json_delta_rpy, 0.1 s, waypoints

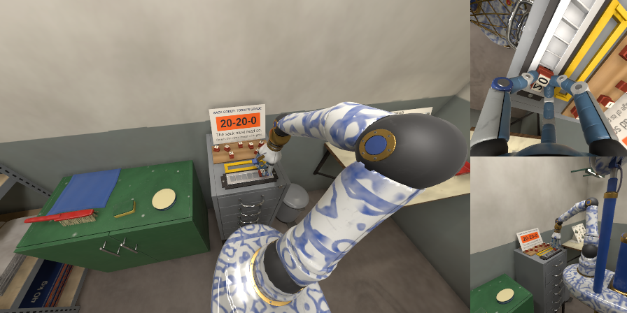R 424 -62 50, 9 14 -99, 100 -2 8, 14, tips 0 -27 148, 8 5 147, -7 5 147. Base. Head -10 48. Camera 18 137 604, 66 -12 -74, -18 -98 0

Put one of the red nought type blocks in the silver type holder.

{"arm": {"position": {"x": -1.3, "y": -1.8, "z": -0.2}, "grip": 0.00, "thumb": {"thumb_x": 0.0, "thumb_y": 11.5, "thumb_z": -4.1}, "index": {"index_x": -3.9, "index_y": -7.3, "index_z": -3.1}, "middle": {"middle_x": 3.9, "middle_y": -7.3, "middle_z": -3.1}}, "base": {"forward": 0.1, "left": -0.5, "turn_left": 0.0}, "head": {"pan": -0.5, "tilt": -0.5}}
